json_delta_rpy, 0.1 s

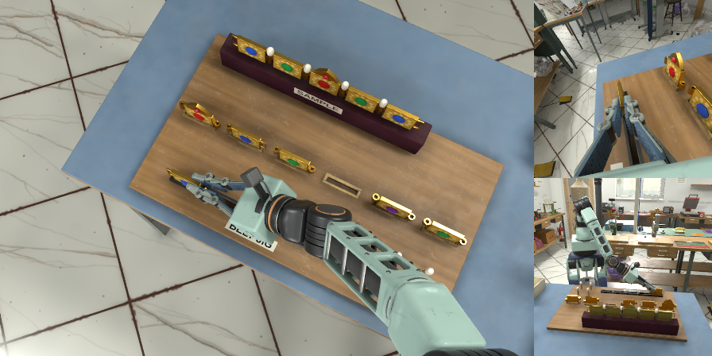R 635 338 68, 29 79 -54, 94 -35 0, 7. Base. Camera 408 189 1039, 25 3 -97, 12 -99 0

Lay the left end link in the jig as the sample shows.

{"arm": {"grip": 0.00}}
